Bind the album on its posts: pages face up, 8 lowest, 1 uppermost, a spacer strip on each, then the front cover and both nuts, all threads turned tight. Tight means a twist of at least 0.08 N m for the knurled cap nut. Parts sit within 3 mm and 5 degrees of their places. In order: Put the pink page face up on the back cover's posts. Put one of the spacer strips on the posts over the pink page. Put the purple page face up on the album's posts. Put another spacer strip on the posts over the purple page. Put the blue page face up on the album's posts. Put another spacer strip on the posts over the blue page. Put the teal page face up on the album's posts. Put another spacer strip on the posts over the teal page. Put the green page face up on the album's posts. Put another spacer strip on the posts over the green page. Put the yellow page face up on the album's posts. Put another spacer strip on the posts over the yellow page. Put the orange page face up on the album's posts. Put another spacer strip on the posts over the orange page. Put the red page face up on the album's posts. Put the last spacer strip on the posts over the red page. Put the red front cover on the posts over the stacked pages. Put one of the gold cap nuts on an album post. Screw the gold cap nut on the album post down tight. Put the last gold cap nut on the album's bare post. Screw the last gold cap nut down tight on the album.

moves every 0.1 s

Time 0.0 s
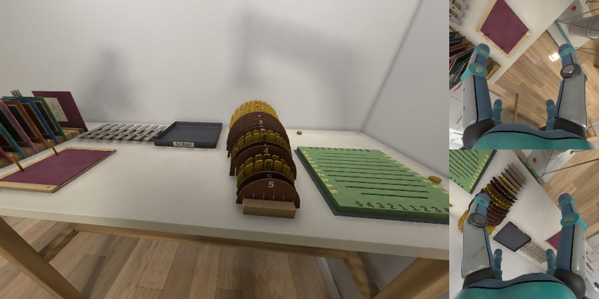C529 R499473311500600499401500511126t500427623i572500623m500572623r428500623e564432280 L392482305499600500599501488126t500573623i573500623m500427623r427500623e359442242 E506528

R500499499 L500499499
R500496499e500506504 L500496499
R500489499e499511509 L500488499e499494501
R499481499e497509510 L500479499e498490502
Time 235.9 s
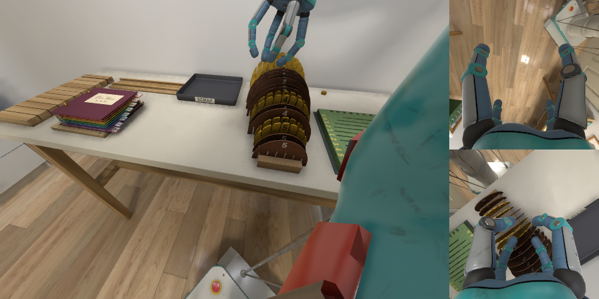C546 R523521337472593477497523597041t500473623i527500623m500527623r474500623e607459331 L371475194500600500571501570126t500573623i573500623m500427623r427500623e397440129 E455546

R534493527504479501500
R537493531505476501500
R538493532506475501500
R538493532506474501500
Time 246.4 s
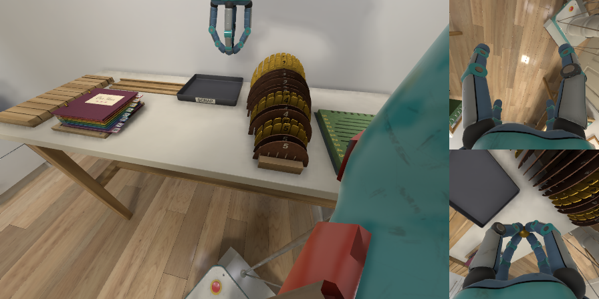C546 R503522356499600500486500401013t500488622i512500623m500515623r485500622e574482347 L371475194499600500571501570126t500573623i573500623m500427623r427500623e397440130 E455546

R499500502i490501495m498488494r512501494 B529501521
R497500502i490501495m498488494r512501494 B540501530
Ri491501495m498488494r512501494 L498500500 B549501535
R499499500i491501495m498488493r512501494 B557502541
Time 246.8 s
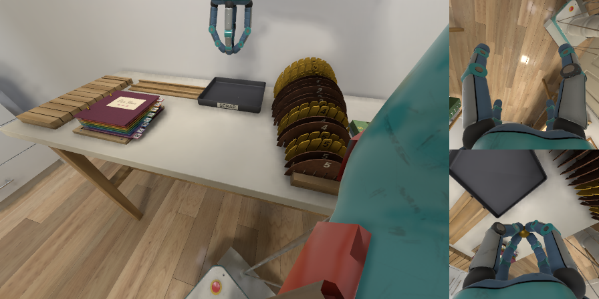C546 R503522356499600500486500401013t500488622i511500623m500515623r485500622e574481347 L371475194499600500571501570126t500573623i573500623m500427623r427500623e397440129 E455546

Ri491501495m498488493r512501494 B561504543
Ri491501496m498488494r512501494 B563504542
R500499500i491501496m498489495r512501494 B563505538
Ri491501496m498489495r512501494 B559506531
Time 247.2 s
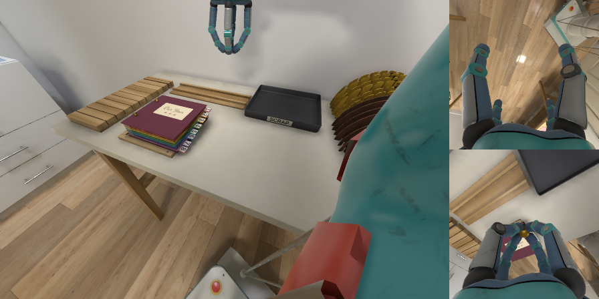C546 R503522356499600500486500401013t500488622i511500623m500514622r485500622e569481350 L371475194500600499571501570126t500573623i573500623m500427623r427500623e397440129 E455546

Ri491501496m498488494r512501494 B553506523
Ri491501495m498488494r512501494 B545507512
R503498499i491501495m498488494r512501494 L502498499 B534508503
Ri491501495m498488494r512501494 B522508493
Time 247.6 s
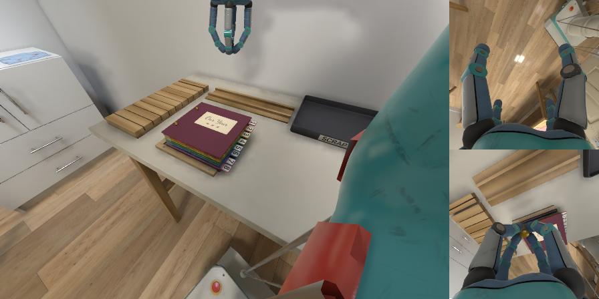C546 R503522356500600499486499401013t500488622i511500623m500515622r485500622e575481346 L371476194500600499571501570126t500573623i573500623m500427623r427500623e398440128 E455546

R503497497i491501496m498488494r512501494 B509509484
Ri491501496m498488494r512501494
Ri491501496m498488494r512501494
Ri491501496m498488494r513501494
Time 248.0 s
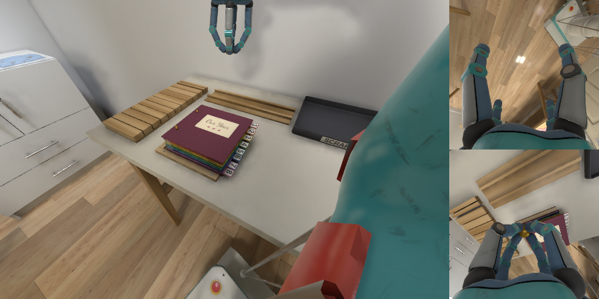C546 R503522356499600500486500401013t500488622i511500623m500515622r485500622e575481346 L371475194500600499571501570126t500573623i573500623m500427623r427500623e397440129 E455546

Ri491502496m498488494r513501494
Ri491502495m498487494r512501494
Ri491502495m498488494r511501494
Rt499504498i493502496m498490495r510501495
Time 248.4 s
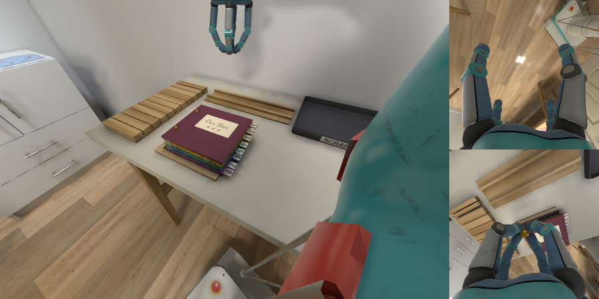C546 R503522356499600500486500401013t500488622i511500623m500515622r485500622e574481346 L371475194500600499571501570126t500573623i573500623m500427623r427500623e397440129 E455546

Ri493502497m498490495r510501495
Ri493502497m498489495r511501495 L500499500
Ri493502497m498489495r511501495 B500500500
R498500497500495500500t500504499i495501498m498491496r510501496
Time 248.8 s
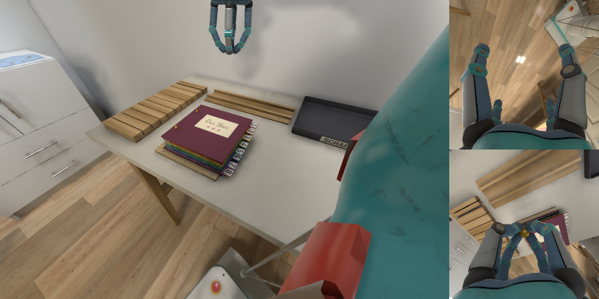C546 R503522356499600500486500401013t500488623i512500623m500515622r485500622e574481346 L371475194500600500571501570126t500573623i573500623m500427623r427500623e397440129 E455546

R494503495500488500500i495501498m498491496r509501496
R490505490500481500500i494501497m498491495r509501495
R486506486500474500500i494501497m498491496r509501495
R483507484501470500500t500504497i494501497m498491496r509501495
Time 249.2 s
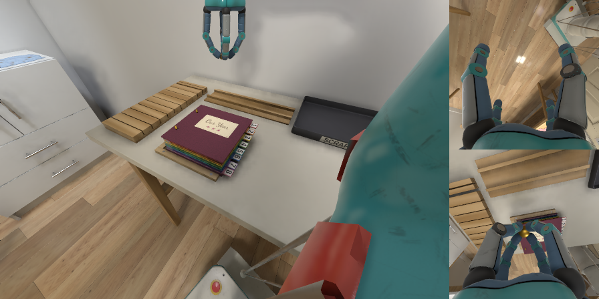C546 R499524352499600500513500401014t500488623i512500623m500515622r485500622e570483347 L371475194500600499571501570126t500573623i573500623m500427623r427500623e397440129 E455546

R480508483501468500500i494501497m498491496r509501495
R480509481500468500500i494501498m498491496r509501496
R480510481500468500500i494501497m498491496r509501496
R481512483500468500500i494501497m498491496r509501496
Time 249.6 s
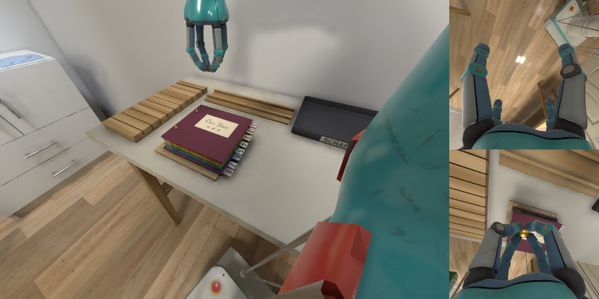C546 R490529344500600500558500419014t500488623i512500624m500515622r485500622e562487347 L371475194500600499571501570126t500573623i573500623m500427623r427500623e397440129 E455546

R483514485500468500500i494501497m498491496r509501496
R486516487500468500500i494501498m498491496r509501496
R488518489500470500500i494501498m498491496r509501496
R492518492500477500500i494501497m498491496r509501496
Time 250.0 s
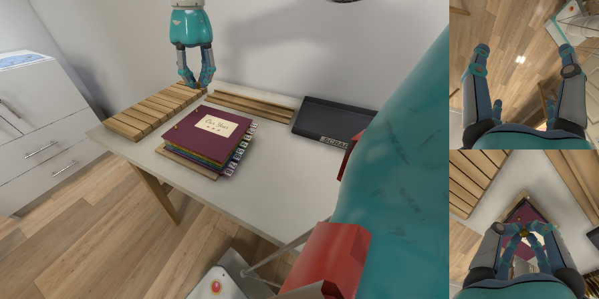C546 R484535339500600500587500450014t500488622i512500624m500515622r485500622e555490346 L371475194500600499571501570126t500573623i573500623m500427623r427500623e397440129 E455546

R495517494500484500500i494501497m498491496r509501496
R498511497500492501500i494501497m498491496r509501496
R499503499500497501500i494501497m498491496r509501496
Ri494501497m498491496r509501496
